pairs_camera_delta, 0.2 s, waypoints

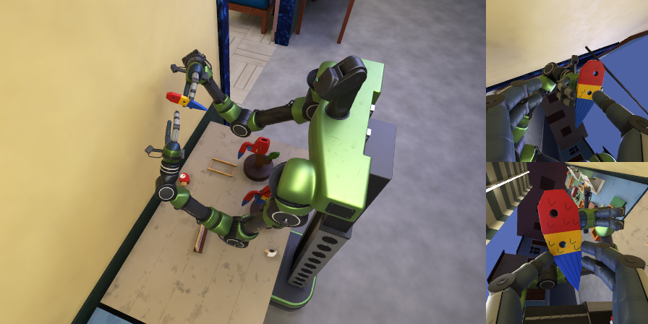R -183 -213 989, -8 92 -38, -38 33 86, 35, tips 0 -27 145, 12 26 146, -12 26 146. L -236 -143 992, 2 -96 26, 38 -24 -90, 67, tips 0 43 145, 12 -41 146, -12 -42 146. Base. Camera 1366, 2 -58 -82

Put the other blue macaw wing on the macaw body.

R: position x=-8 y=+4 z=+36 rotation rx=+6.3 ry=+3.6 rz=-4.8 grip=-15 thumb thumb_x=+0 thumb_y=+10 thumb_z=-2 index index_x=+0 index_y=-9 index_z=-2 middle middle_x=+0 middle_y=-9 middle_z=-2 | L: position x=+0 y=+0 z=+0 grip=+1 thumb thumb_x=+0 thumb_y=+0 thumb_z=+0 index index_x=+0 index_y=+0 index_z=+0 middle middle_x=+0 middle_y=+0 middle_z=+0 | base forward=+0 left=+0 turn_left=+0.0
